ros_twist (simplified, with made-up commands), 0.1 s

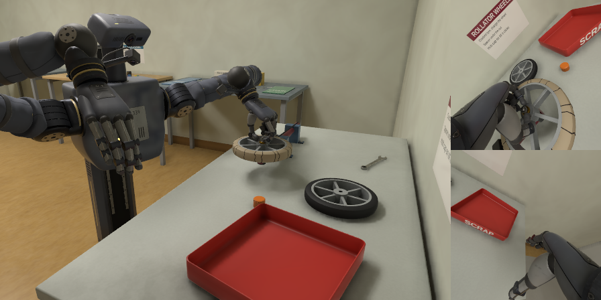R 530 -209 222, 0 0 -100, 100 0 0, 96, tips 15 -12 123, 21 106 124, 4 106 125, -13 107 122, -28 104 102. L 438 287 114, 5 1 -100, -100 -9 -5, 9, tips 17 -30 107, 18 -64 108, 6 -44 74, -10 -40 66, -22 -39 59. Base. Camera 1069 -427 434, -70 62 -35, 66 75 0

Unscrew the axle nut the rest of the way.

right_twist: {linear: {x: 0.000, y: 0.000, z: 0.000}, angular: {x: 0.00, y: 0.00, z: 0.00}}
right_gripper: {position: 0.096}
right_thumb: {thumb_x: 0.000, thumb_y: 0.000, thumb_z: 0.000}
right_index: {index_x: 0.000, index_y: 0.000, index_z: 0.000}
right_middle: {middle_x: 0.000, middle_y: 0.000, middle_z: 0.000}
right_ring: {ring_x: 0.000, ring_y: 0.000, ring_z: 0.000}
right_little: {little_x: 0.000, little_y: 0.000, little_z: 0.000}
left_twist: {linear: {x: 0.000, y: 0.000, z: 0.000}, angular: {x: -0.01, y: -0.04, z: -1.72}}
left_gripper: {position: 0.009}
left_thumb: {thumb_x: 0.000, thumb_y: 0.000, thumb_z: 0.000}
left_index: {index_x: 0.000, index_y: 0.000, index_z: 0.000}
left_middle: {middle_x: 0.000, middle_y: 0.000, middle_z: 0.000}
left_ring: {ring_x: 0.000, ring_y: 0.000, ring_z: 0.000}
left_little: {little_x: 0.000, little_y: 0.000, little_z: 0.000}
cmd_vel: {linear: {x: 0.000, y: 0.000}, angular: {z: 0.00}}
